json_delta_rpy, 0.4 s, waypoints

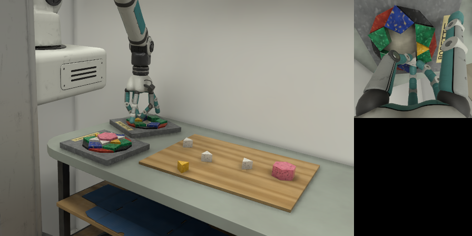R 720 116 49, 0 0 -100, 5 100 0, 15, tips 0 -15 145, 100 -32 140, 9 11 146, -10 13 146, -89 -29 145. Base. Camera -445 -509 416, 89 36 -27, 39 -92 7

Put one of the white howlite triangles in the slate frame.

{"arm": {"position": {"x": 0.7, "y": 4.6, "z": -1.8}, "rotation": {"roll": -0.1, "pitch": 0.1, "yaw": -0.5}, "grip": 0.10, "thumb": {"thumb_x": 0.0, "thumb_y": -1.1, "thumb_z": 0.1}, "index": {"index_x": 0.6, "index_y": -0.5, "index_z": -0.6}, "middle": {"middle_x": 0.0, "middle_y": 1.0, "middle_z": 0.0}, "ring": {"ring_x": -0.9, "ring_y": 0.1, "ring_z": 0.1}, "little": {"little_x": -0.6, "little_y": 0.2, "little_z": -0.3}}, "base": {"forward": -0.3, "left": -0.2, "turn_left": 0.0}}
